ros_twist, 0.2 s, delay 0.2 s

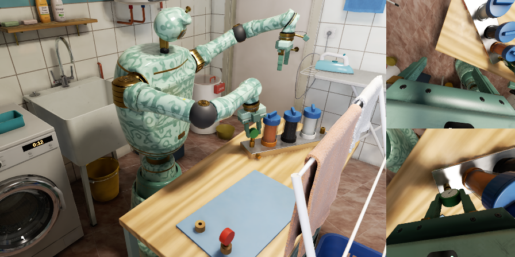R 473 83 950, 12 12 -99, 67 72 17, 42. L 482 426 1167, 0 0 -100, 0 -100 0, 110. Base. Camera 779 -954 1539, -45 76 -47, 86 50 -1

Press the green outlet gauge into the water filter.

right_twist: {linear: {x: 0.003, y: 0.000, z: -0.018}, angular: {x: 0.00, y: 0.00, z: 0.00}}
right_gripper: {position: 0.034}
left_twist: {linear: {x: 0.000, y: 0.000, z: 0.000}, angular: {x: 0.00, y: 0.00, z: 0.00}}
left_gripper: {position: 0.110}
cmd_vel: {linear: {x: 0.000, y: 0.000}, angular: {z: 0.00}}
